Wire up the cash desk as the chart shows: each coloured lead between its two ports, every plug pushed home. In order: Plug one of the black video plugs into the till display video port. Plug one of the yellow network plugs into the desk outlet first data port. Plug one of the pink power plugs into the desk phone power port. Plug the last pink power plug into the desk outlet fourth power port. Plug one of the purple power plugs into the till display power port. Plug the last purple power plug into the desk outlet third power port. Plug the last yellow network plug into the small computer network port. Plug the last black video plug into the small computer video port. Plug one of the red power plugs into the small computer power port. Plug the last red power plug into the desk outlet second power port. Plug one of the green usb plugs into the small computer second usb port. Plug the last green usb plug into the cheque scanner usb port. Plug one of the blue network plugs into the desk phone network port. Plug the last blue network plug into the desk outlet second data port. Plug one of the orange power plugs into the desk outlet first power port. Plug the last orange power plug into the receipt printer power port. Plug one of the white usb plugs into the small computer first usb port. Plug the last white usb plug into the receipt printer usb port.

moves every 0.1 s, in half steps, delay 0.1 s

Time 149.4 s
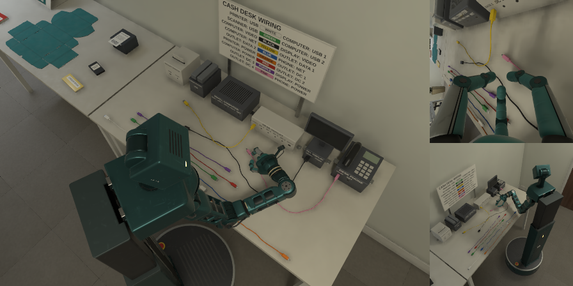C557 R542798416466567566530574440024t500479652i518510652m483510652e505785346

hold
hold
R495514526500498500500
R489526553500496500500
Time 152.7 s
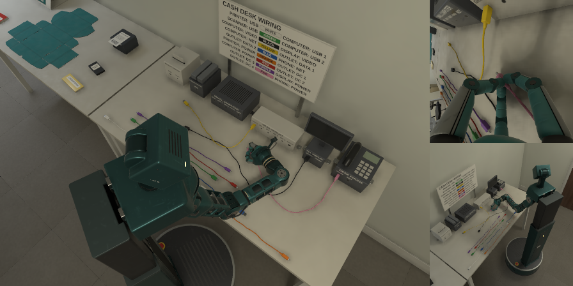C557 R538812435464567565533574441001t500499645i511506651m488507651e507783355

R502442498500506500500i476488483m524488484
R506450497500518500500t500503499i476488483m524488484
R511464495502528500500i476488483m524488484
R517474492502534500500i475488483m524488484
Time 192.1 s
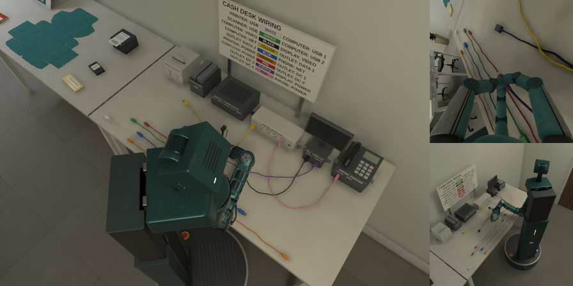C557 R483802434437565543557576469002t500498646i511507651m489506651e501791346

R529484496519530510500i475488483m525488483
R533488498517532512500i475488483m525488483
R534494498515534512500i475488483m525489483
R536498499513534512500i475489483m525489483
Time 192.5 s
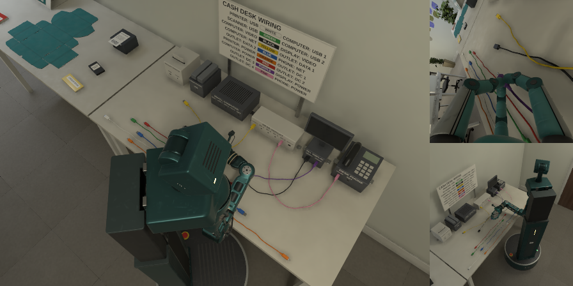C557 R489798434444553563544584469001t500498646i511507651m489506651e496793335

R539498497511534511500i475489483m525489483
R541498497511534511500i475489483m525489483
R541500497509536509500i475489483m525489483
R542502499507536509500t500502499i475489483m525489483
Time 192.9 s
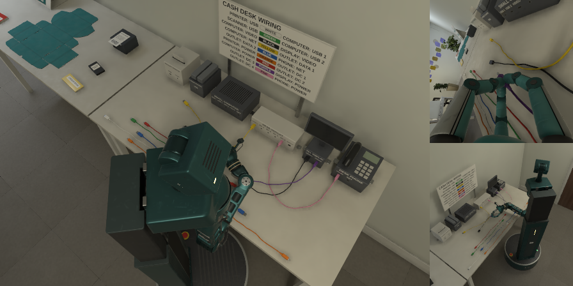C557 R499797434460542581527590467001t500498646i511507651m489506651e491793327

R545502498507536509500i475489483m525489483
R547500498505538507500i475489483m525489483
R549500498505538507500i474489483m526489483
R551500498503538506500i474489483m526489483
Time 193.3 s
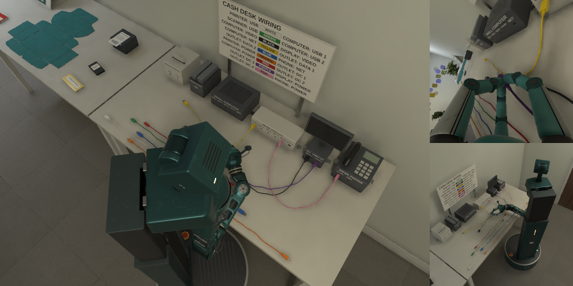C557 R509797434481537591512593465001t500498646i511507651m489506651e487792320

R553502499501538506500i474490483m526490483
R555500499499538504500i474490482m526490482
R556498501498536504500i474490482m526490482
R560498502496538503500i474490482m526490482
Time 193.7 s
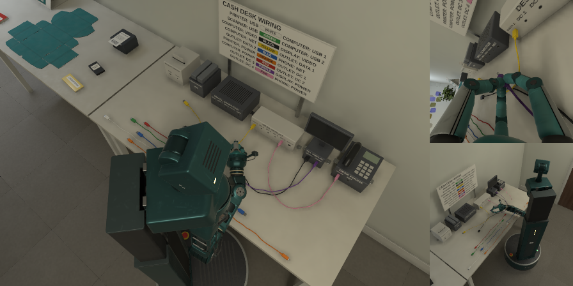C557 R520797433502535594500594465001t500498646i511507651m489506651e485792316

R563498500493538505500i474490482m526490482
R563500500491536505500t500501499i474490482m526490482
R564498500491536505500i474490482m526490482
R566498502489536507500i474490482m526490482
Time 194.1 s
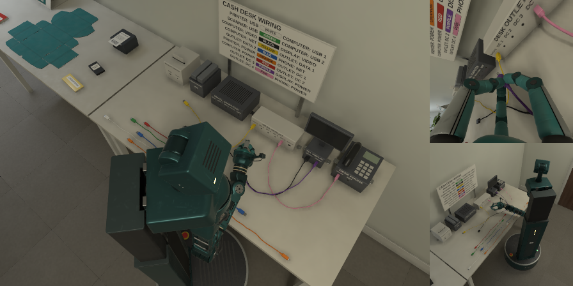C557 R533797433525540588487592462001t500498646i511507651m489506651e487792317

R568500505485534508500i474490483m526490483
R569502511481532510500t500501500i474490483m526490483
R566508517478530511500i474490483m526490482
R557518523474524513500i474490483m526490482
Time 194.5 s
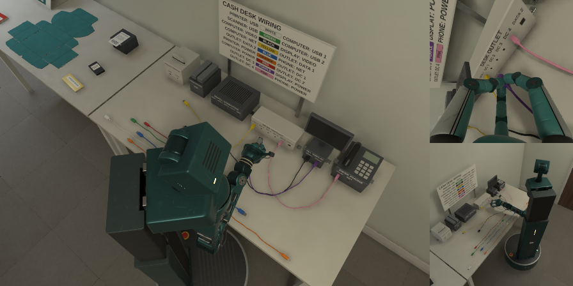C557 R550798435543553573470585457002t500498646i511507651m489506651e490793325

R551524531474518513500i474490483m526490483
R540528535481510508500i474490482m526490482
R532528532490506503500i474490483m526490482
R520520521i474491483m526491482
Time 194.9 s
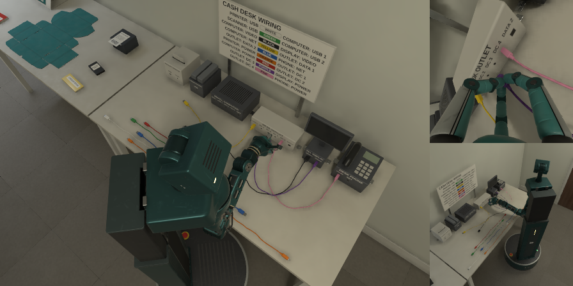C557 R560804441547566559459575448002t500498646i511507651m489506651e497793339

R509508509i474491483m526491482
R502502502i474491482m526491482
Ri474491482m526491482
Rt500500501i474491482m526491482
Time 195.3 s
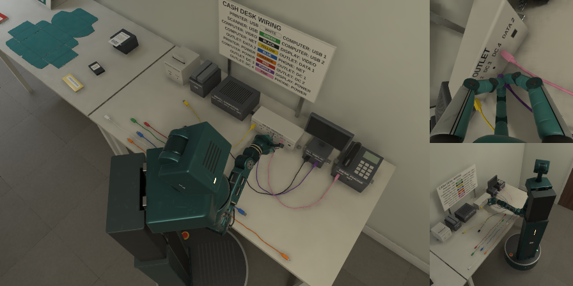C557 R562806443547567558459575448002t500498646i511507651m489506651e499792342

Ri474491482m526491482
Ri474491482m526491482
Ri474491483m526491482
Ri474491483m526491482
Ri474491483m527491482
R500500502i474491482m527491482
R505500505504496499500i474491482m527491482
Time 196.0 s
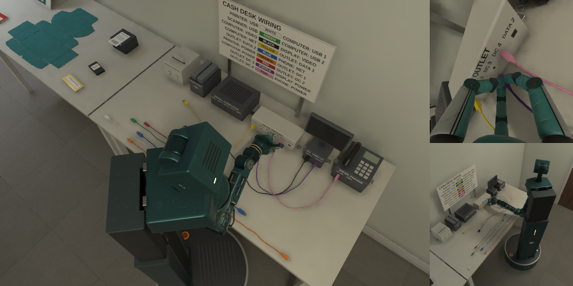C557 R562806443547567558459575448002t500498647i511507651m489506651e499792342

R511502507506494497500i473491482m527491482
R513502506i473491482m527491482
R509500507i473491482m527491482
R505498507502500500500i473491482m527491482
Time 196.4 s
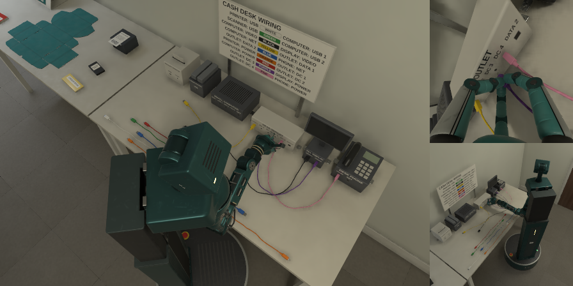C557 R563806444546564561461576449002t500498647i511506651m489506651e499792342

R503498506t500499500i473491482m527491482
R505500505i473491482m527491482
R505500505i473491482m527491482
R503500504i473491482m527491481
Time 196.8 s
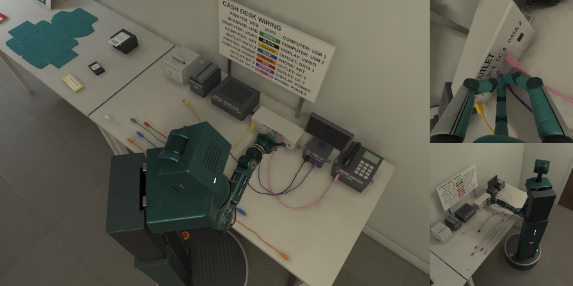C557 R564806446546564561461577450002t500498647i511506651m489506651e500792344

R503498504i473491482m527491481
R503498504i473491483m527491482
Ri473491482m527491482
Ri473491482m527491482
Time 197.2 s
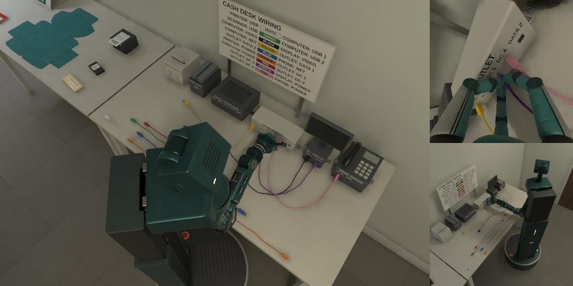C557 R565806446546564561461577449002t500497647i511507651m489506651e501791344

Ri473491482m527491482
R501500504t500503499i468488476m532488476
Rt500513492i460482462m540482462
R501502504t500513491i459481460m541482460
R503502506i459481459m541481459
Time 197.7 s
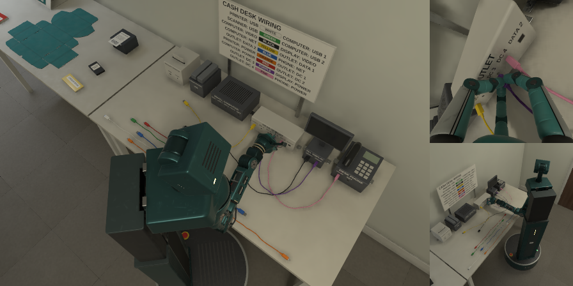C557 R565806446546564561461577449001t500498647i511506651m489506651e501791344

R505504509i459481459m541482459
R507504511i459481459m541482459
R508504513i459482460m541482459
R508504515t500511493i459482461m541482459
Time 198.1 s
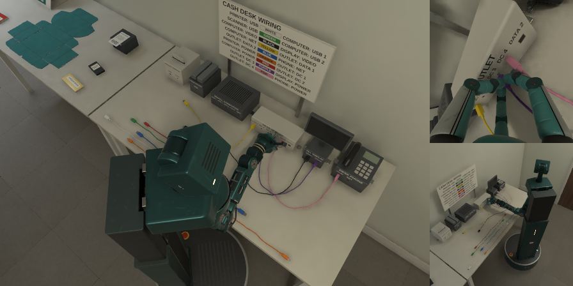C557 R565806447547564561461577449000t500499646i511506650m490506650e501791345

R508504515i459482461m541482459
R510504515i459482460m541482459
R510506515t500510493i459482460m541482459
Rt500517485i463479465m536479465
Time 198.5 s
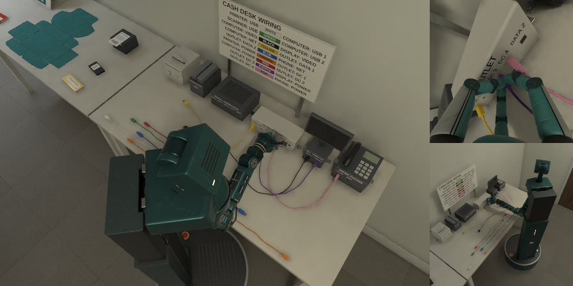C557 R565806447547564561461577449000t500499646i511506650m490506650e501791346

hold
Rt500517486
Rt500515489
Rm537479464
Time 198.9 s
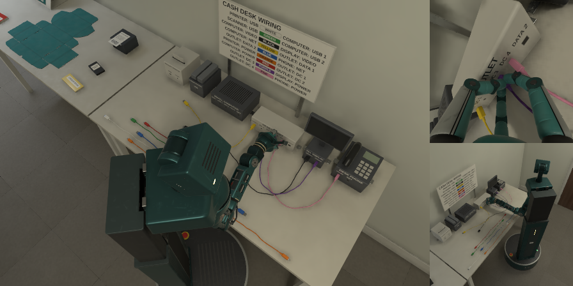C557 R566806448547564561461577450001t500501644i511506650m490506650e502791346

Ri463479464
Rt500511492i470483475m530483475
R501504504t500504498i488493494m512493494
R498502500t500499500i500500501m500500501
Rt500499500i501500500m499500500
R498502502t500497500i501500499m499501499
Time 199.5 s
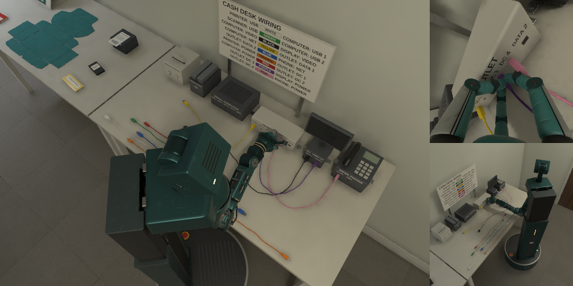C557 R566806448547564561461577450002t500501644i512507651m489506651e502791346

hold
R498502500i500500499
R496500498
R495496495
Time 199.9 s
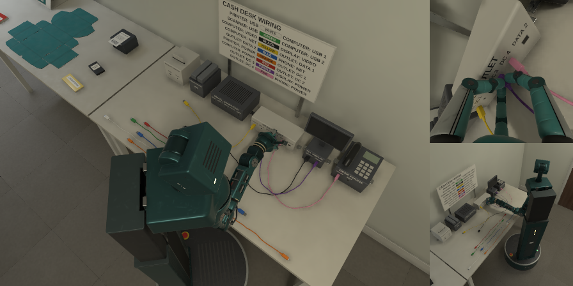C557 R566806448546564561461577449005t500498644i514508651m487507651e502791346

R491490489
R486484482
R477480473i498499499
R472478464t500497502i499499500
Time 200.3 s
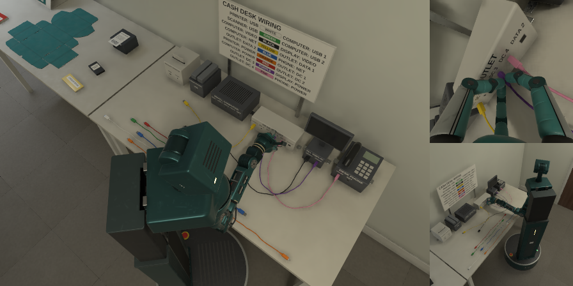C557 R564805446546564561461577449005t500498644i514508651m487507651e500792344

R480476465t500491505i500500501m498501501
R492478471t500488506i502501501
R498486484t500489505i502501501m498501501
Rt500493503i502501501m498501501
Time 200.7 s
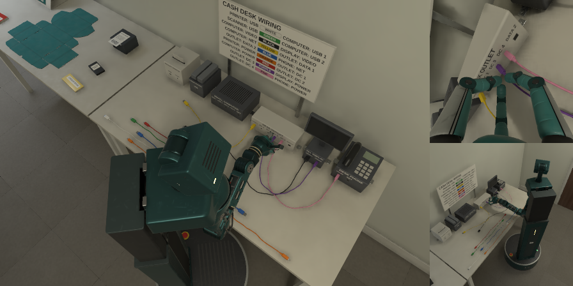C557 R560800439546564562461577450011t500490649i514508651m486508651e497793338

Rt500496502
hold
Rt500498501
B494500503
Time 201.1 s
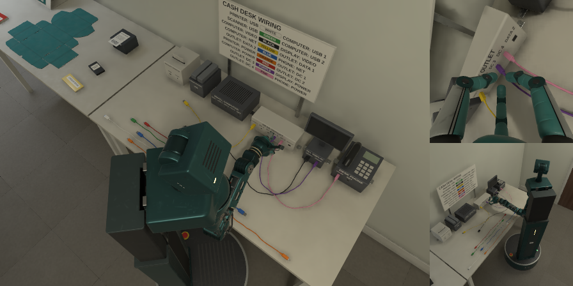C557 R560799438546564561461577449018t500483652i516509652m485509652e497793337

B483500509
B470500516
B458499522
B448499528
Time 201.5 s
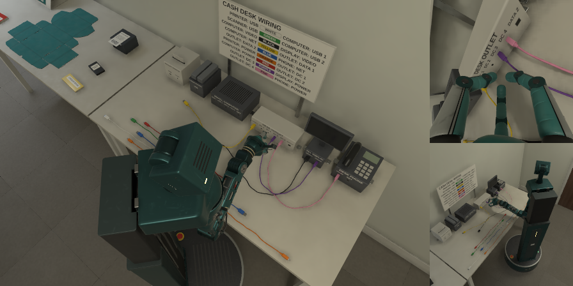C557 R548800440544564563462577448019t500482652i516509652m485509652e490793337

B441498531
R498498500 B437498533
B434498534
B433498534
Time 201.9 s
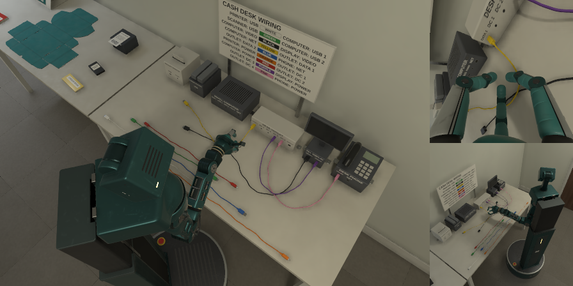C557 R512799443538564567467577445019t500482652i516509652m485509652e466793335

B436498533
B441498530
B449499526
B459499521
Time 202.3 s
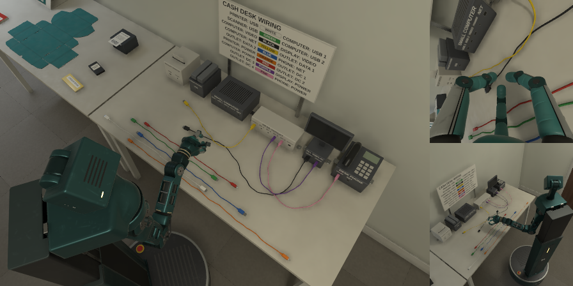C557 R478799442533564570472577442019t500482652i516509652m485509652e438793330

B470499516
R506502501 B482500509
B495500504
B509500511
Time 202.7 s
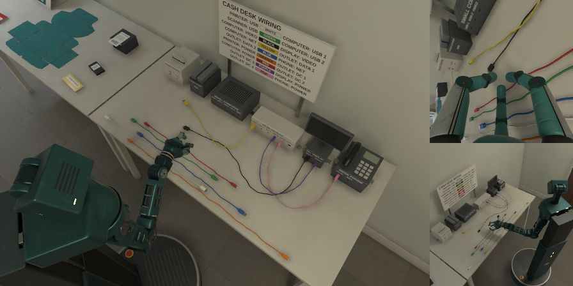C557 R459799440529564571475577441019t500482652i516509652m485509652e425793326

R504502501 B521500525
B532501542
R501502504 B542502555
R499502504 B550503565
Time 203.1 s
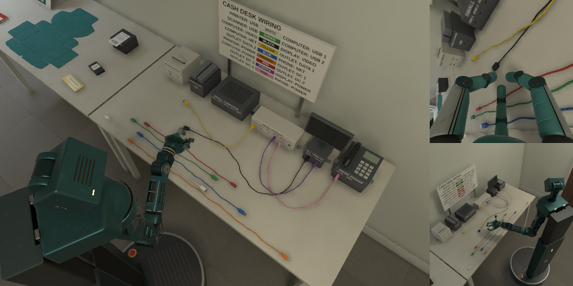C557 R457799448523564574480577439019t500482652i516509652m485509652e430793330

B555503570
R500502502 B558504574
B559504575
B557504571
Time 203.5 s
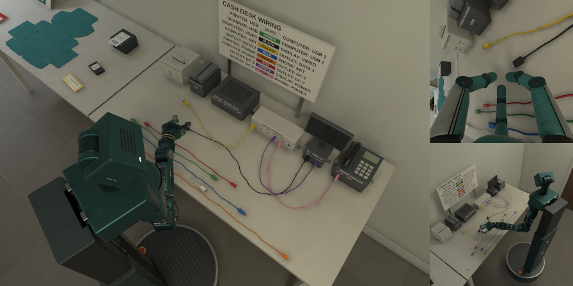C557 R448799467507564577493577436019t500482652i516509652m485509652e446793345

B551503564
B543502555
B534502543
R499498496 B523501529
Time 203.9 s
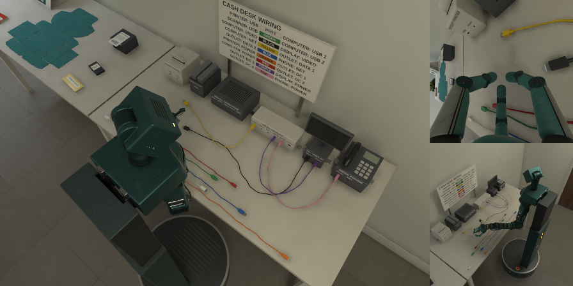C557 R438799482493564576504577436019t500482652i516509652m485509652e458793363

B511501513
R502498496
hold
hold
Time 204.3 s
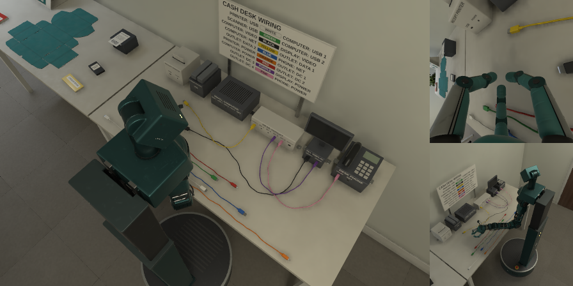C557 R436799484491564576507577436019t500482652i516509652m485509652e461793368

hold
hold
R521494509502500500500t500496500i504502500m496502500 B500500500
R540488515506502501500
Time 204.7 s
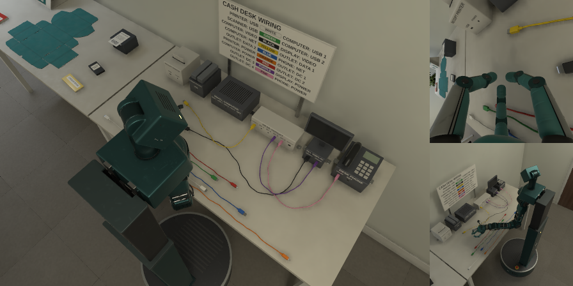C557 R436799484490564576507577436020t500482652i516509652m484509652e461793368

R546490518516506504500
R540500515525504507500
R529504510526498505500
R529500510522496503500
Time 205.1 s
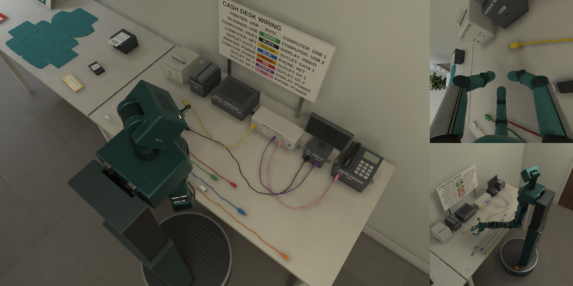C557 R444798488491555583503583445027t500478652i519511652m481511652e462793366

R531496510520498503500
R533498512518492500500
R536502515516480498500
R538504515511472495500
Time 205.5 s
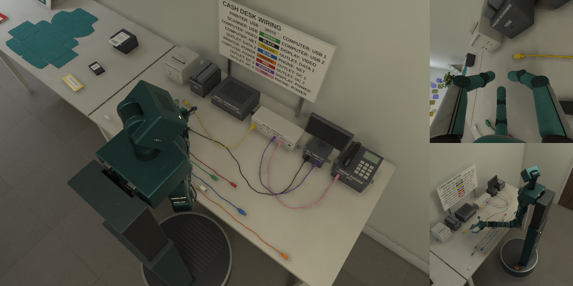C557 R451797490486540590504591460028t500478652i519511652m481511652e463793365

R540506515503468494500
R538500517499468492500
R534500514491468489500
R530500514485470488500
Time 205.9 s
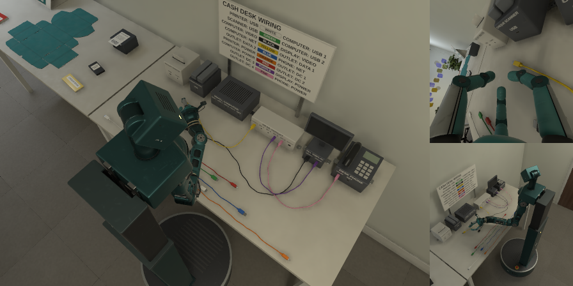C557 R459797494468540586518592464028t500478652i519511652m481511652e466792372

R528500514479472489500
R525500511477476489500
R523500511475478489500
R519500508473482489500
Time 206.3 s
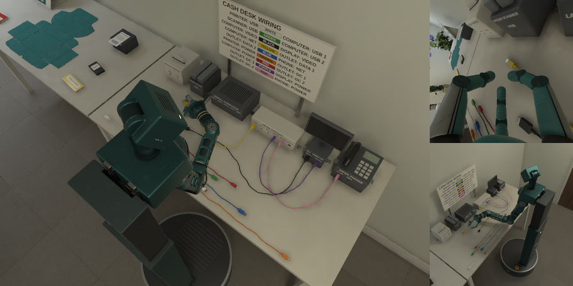C557 R464798496456554572533584456028t500478652i519511652m481511652e472789384

R513502506477486491500
R508504503483490494500
R502502502
hold
